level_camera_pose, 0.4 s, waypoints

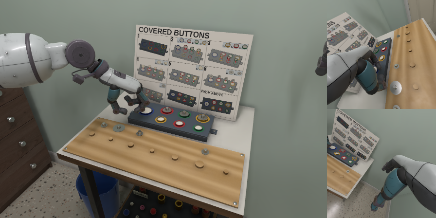R 272 161 306, 0 100 0, 34 0 94, 119, tips 21 -14 152, 30 130 154, 6 130 155. L -116 438 634, 7 100 1, -99 7 -13, 10, tips 24 -37 133, 26 -79 135, 9 -54 92. Camera 486, 0 55 83, 100 1 0
R568540327500600500534500594119t500500500i500500500m500500500 L471610409507600501401507487010t500500500i500500500m500500500

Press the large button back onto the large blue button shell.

L460615403507600501403507478010
